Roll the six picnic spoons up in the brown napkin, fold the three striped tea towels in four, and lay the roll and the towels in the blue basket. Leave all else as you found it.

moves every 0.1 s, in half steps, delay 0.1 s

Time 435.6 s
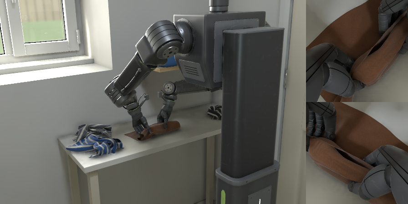C517 R513647633513567427444566550003t513533603i517549605m504549604r490551601l477558592e585582618 L494647622559568456521434428000t513465603i517453604m504452604r490456602l477454592e470578552

hold
hold
Lt500499500
hold
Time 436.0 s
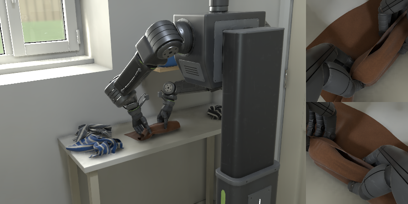C517 R513647633513567427444565550003t513533603i517549605m504549604r490551601l477558592e585582618 L494647622559568456521434428000t513465603i517453604m504452604r490456602l477455592e470578552

Li500501500
Rt501506498i500496499m500499500r500501500 L502498496t500501500i500499500m500498500r500498500l499497500
R502496496501500499500t500499500i500499500m500501501l500498500e498494507 L503496494501502499500t500504501i500498501m500498501r500495500l499495500
R502494496t500488501i500508500m500509501r500507501l500502500e500490511 Lt500512502i500491501m500491501r500491500l500491500
Rt500493501i500503500m500503500r500501501l500497500e501488513 L502494496t500507502i500496501m500497501r500494500l500494500
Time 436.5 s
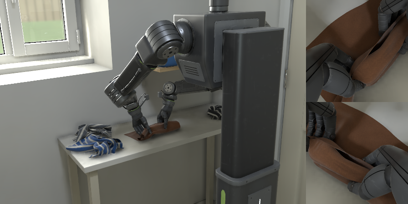C517 R513647633513567427444566550004t513533603i517550605m504549605r490552601l477558592e585582618 L495647621559568456521435427002t513466603i517452605m504451604r490454602l477452592e470578552

R501494499t500489501i500508500m500507500r500506500l500502500 L500492497t500510501i500492500m500493500r500492500l500493500
R500492500t500496500m500502500r500502500l500500499 L500492500t500503500i500499500m499500500r500497500l500497500
R498492504501500501500t500492500i500508500m500507500r500505500l500507500 L499494501t500507500i500494500m500494500r500493500l500493500
R497494506t500493500i500506500m500507500r500507500l500507500 L497496506501500501500t500509500i500491500m500492500r500491500l500490500
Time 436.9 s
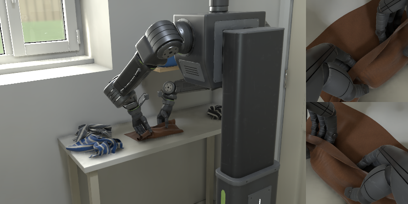C517 R513646633514568428444566551022t513522604i517557605m503557605r490557602l477558592e585581620 L494646621559568456520435427020t513477605i517444605m503444605r490445602l476444592e469578551

R495498510504500502500l500506500 L494496508503500503500t500508500i500492500
R494498511504500502500 L494496511
R493498513506500503500 L493498513504500502500i500499500
R493498513 L493498513506500503500
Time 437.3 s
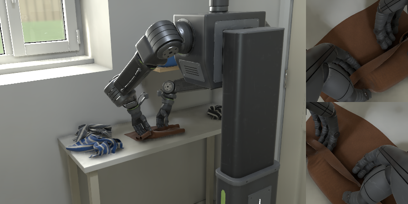C517 R512646634513569429443564552035t513516604i517563605m503563605r490564602l477565592e584580620 L494646623558569457521436426035t512485605i517436606m503437605r490437602l476435592e470577552

R493498513506500503500 L493498513
R493498513 L493498513504500504500
R491496511506500503500 L493498513504500502500
R491498511 L493498513506500503500
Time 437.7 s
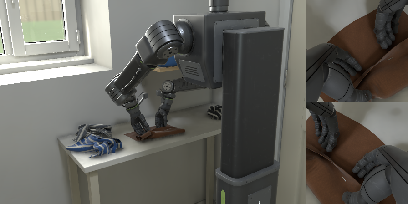C517 R510646637512571430442562553036t513515604i517563605m503563605r490564602l477566592e583579621 L492646625557571458522438425036t512485605i517436606m503437605r489436602l476434592e470577554

R494498508 L494498508
R498498504501500501500
hold
hold
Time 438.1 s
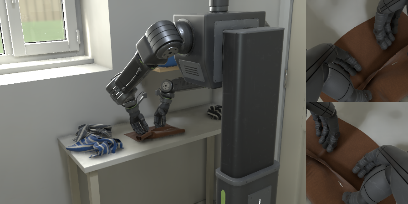C517 R509646639511572431442561554036t513515604i517563605m503563605r490564602l477566592e581579621 L491646628557572460523440423036t512485605i517436606m503437605r489436602l476434592e471576555

hold
hold
R503498494506500503500t500498500i500502500m500502500r500502500l500502500e511498506 L503496494506500503500t500501500i500499500m500498500r500498500l500498500
R506496489511500506500t500497500i500503500m500503500l500503500 L506496489508500506500t500502500i500498500
